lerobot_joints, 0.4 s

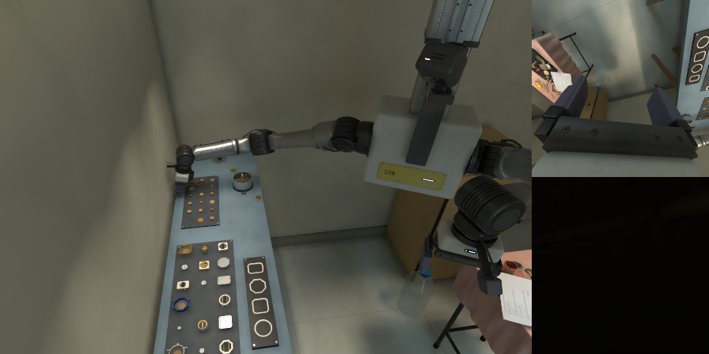R joints -29 65 47 52 61 -73 8, 181 -899 20, 12 -22 -97, -88 -48 0, 18. L joints 117 16 -100 71 -65 97 -125, 580 62 386, 0 0 -100, 0 -100 0, 94. Torso joints 339. Camera 1078 -129 914, -74 -30 -60, -36 93 -1
{"right_j1.pos": -29.3, "right_j2.pos": 64.6, "right_j3.pos": 47.2, "right_j4.pos": 51.9, "right_j5.pos": 61.5, "right_j6.pos": -73.1, "right_j7.pos": 7.9, "right_grip.pos": 19, "left_j1.pos": 116.9, "left_j2.pos": 16.0, "left_j3.pos": -99.6, "left_j4.pos": 71.4, "left_j5.pos": -64.9, "left_j6.pos": 96.6, "left_j7.pos": -125.2, "left_grip.pos": 100, "t1.pos": 338.7}

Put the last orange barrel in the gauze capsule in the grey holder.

{"right_j1.pos": -29.7, "right_j2.pos": 64.5, "right_j3.pos": 47.7, "right_j4.pos": 52.3, "right_j5.pos": 61.4, "right_j6.pos": -73.4, "right_j7.pos": 8.1, "right_grip.pos": 14, "left_j1.pos": 116.9, "left_j2.pos": 16.0, "left_j3.pos": -99.6, "left_j4.pos": 71.5, "left_j5.pos": -64.9, "left_j6.pos": 96.6, "left_j7.pos": -125.2, "left_grip.pos": 100, "t1.pos": 338.7}
